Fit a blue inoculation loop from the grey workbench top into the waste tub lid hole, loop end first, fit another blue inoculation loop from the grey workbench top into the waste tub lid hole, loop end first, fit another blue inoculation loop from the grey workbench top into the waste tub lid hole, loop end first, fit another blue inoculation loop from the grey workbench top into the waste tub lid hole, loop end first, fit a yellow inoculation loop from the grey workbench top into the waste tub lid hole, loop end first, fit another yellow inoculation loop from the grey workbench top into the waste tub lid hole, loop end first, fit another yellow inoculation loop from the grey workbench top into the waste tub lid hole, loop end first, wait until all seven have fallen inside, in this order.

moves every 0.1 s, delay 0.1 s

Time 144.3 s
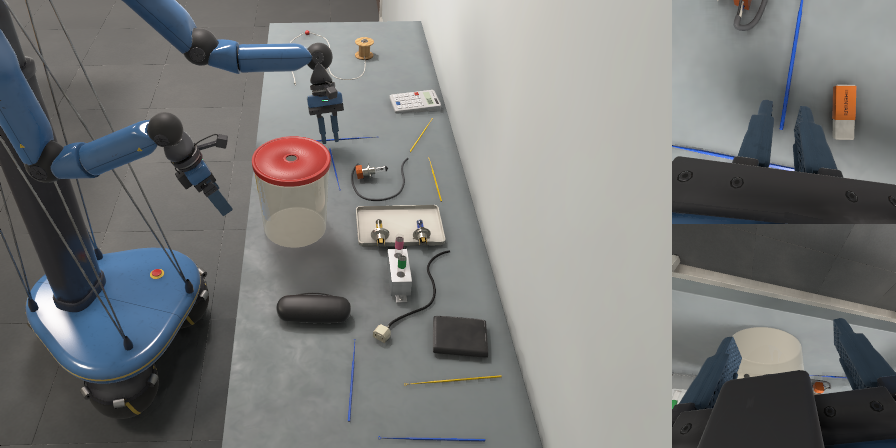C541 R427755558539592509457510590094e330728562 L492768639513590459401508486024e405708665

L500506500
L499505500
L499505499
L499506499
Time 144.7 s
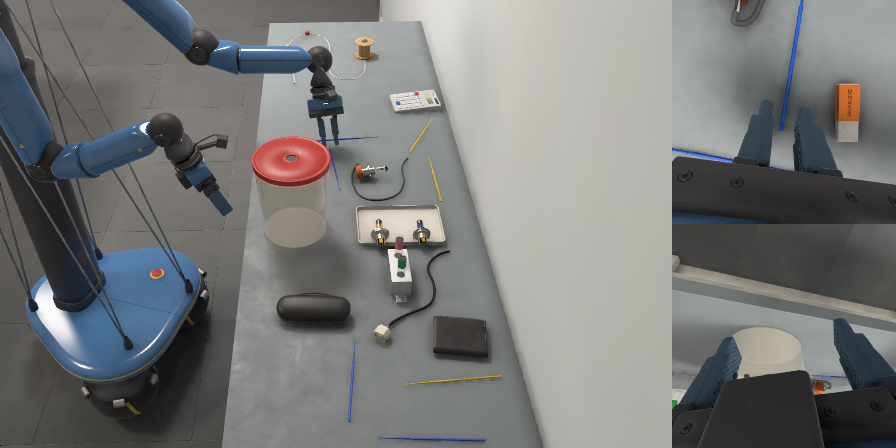C541 R428755558539592509457510590094e330728562 L492770639513590459401508486024e405708665

L500505500
L500505500
L500505500
L499505500
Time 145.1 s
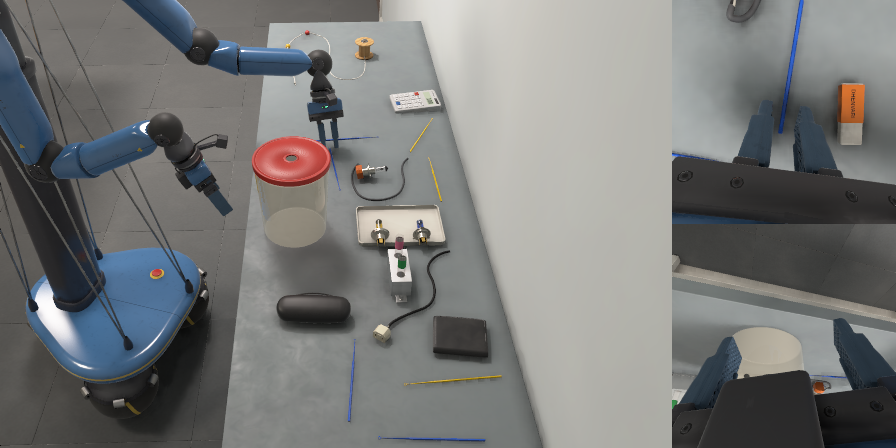C541 R428755558539592509457510590094e330728562 L492773639513590459401508486024e405708665

L499505500
L500506500
L500505500
L500505500
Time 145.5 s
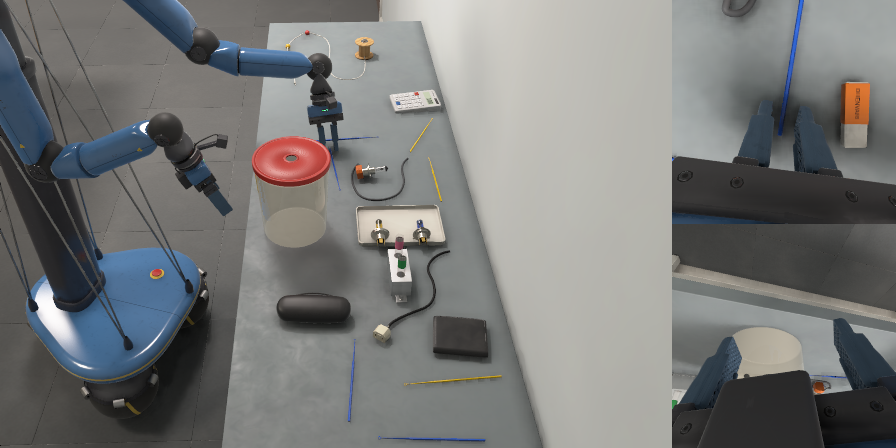C541 R428755558539592509457510590094e330728562 L492775639513590459401508486024e406707665

L500500500
hold
hold
hold
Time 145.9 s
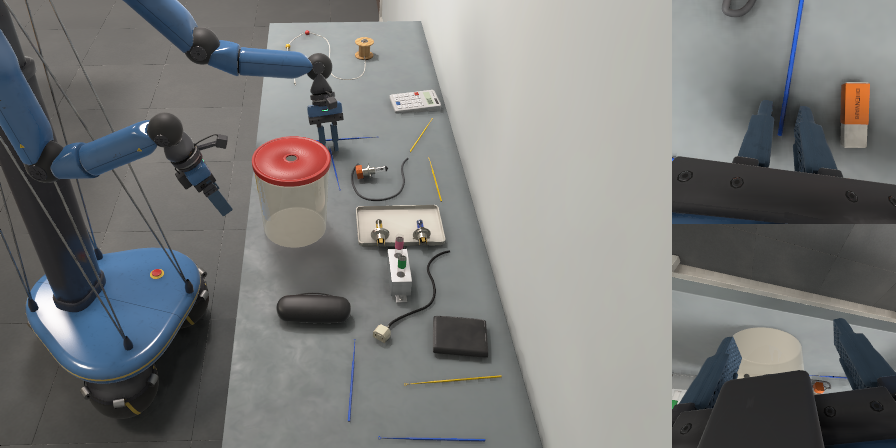C541 R428755558539592509457510590094e330728562 L492775639513590459401508486024e406707665

hold
hold
L500501500500500499476
hold
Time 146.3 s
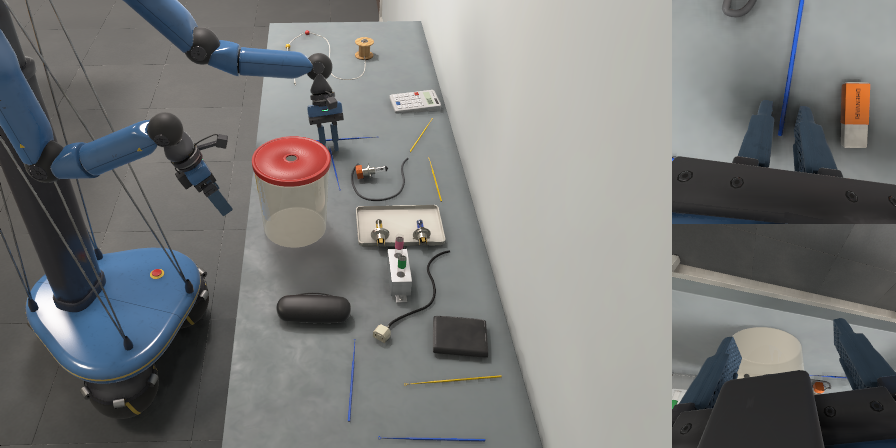C541 R427755558539592509457510590094e330728562 L492775639513590459401508486024e406707665

L500502500
hold
hold
hold
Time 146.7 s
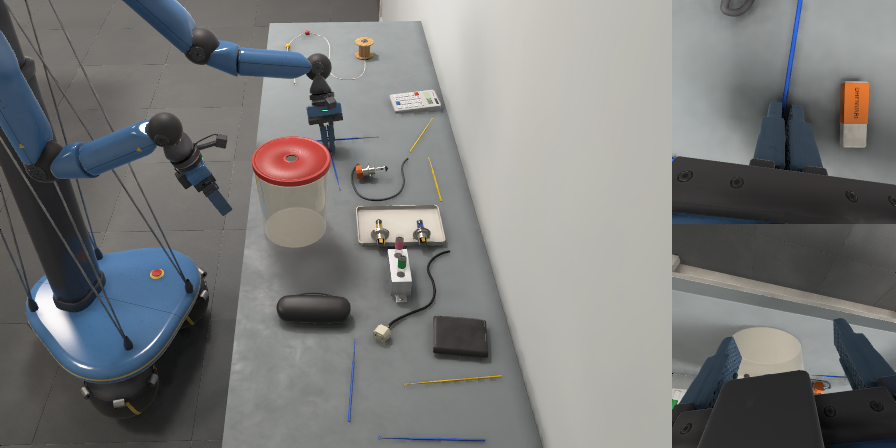C541 R427755558539592509457510590094e330728562 L492775639514590459401508486004e405707665

hold
hold
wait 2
R496499492498498500500 L502489494504501498500
R492498484496496501500 L505475487508504495500
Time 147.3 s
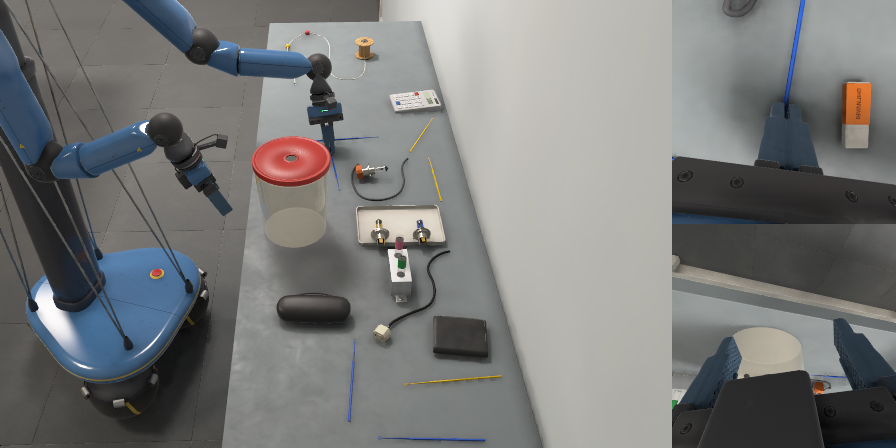C541 R427755558539592509457510590094e330728562 L492775639514590459401509486003e405707665

R488498479495495501500 L507463481511506494500
R486498476494494501500 L507457479513506493500
R486497475493494502500 L507454478514507493500
R486497476493494502500 L507454478515507494500
